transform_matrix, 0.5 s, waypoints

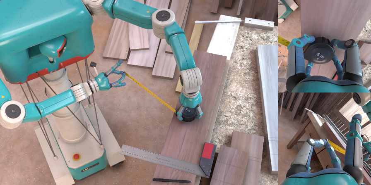R 285 258 98, -2 100 0, 100 2 0, 0, tips 0 -3 119, 82 0 119, 0 5 121, -76 0 122. L 598 415 106, 2 5 -100, -23 97 4, 70, tips 0 31 122, 41 0 123, 0 -52 123, -36 0 123. Camera 1316 -113 1429, -55 23 -80, 45 89 -5
right matrix: -0.001 1.000 -0.019 0.285 -0.001 0.019 1.000 0.258 1.000 0.001 0.001 0.098; gripper: 0.000; thumb: 0.000 -0.003 0.119; index: 0.082 0.000 0.119; middle: 0.000 0.005 0.121; ring: -0.076 0.000 0.122
left matrix: -0.974 -0.227 0.020 0.598 -0.226 0.973 0.051 0.415 -0.031 0.045 -0.999 0.106; gripper: 0.070; thumb: 0.000 0.031 0.122; index: 0.041 0.000 0.123; middle: 0.000 -0.052 0.123; ring: -0.036 0.000 0.123

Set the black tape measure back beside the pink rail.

right matrix: -0.001 1.000 -0.021 0.284 -0.001 0.021 1.000 0.258 1.000 0.001 0.001 0.098; thumb: 0.000 0.017 0.102; index: 0.085 0.000 0.118; middle: 0.000 -0.028 0.089
left matrix: -0.884 -0.468 0.004 0.596 -0.467 0.883 0.053 0.415 -0.028 0.046 -0.999 0.106; gripper: 0.057; index: 0.037 0.000 0.123; middle: 0.000 -0.045 0.123
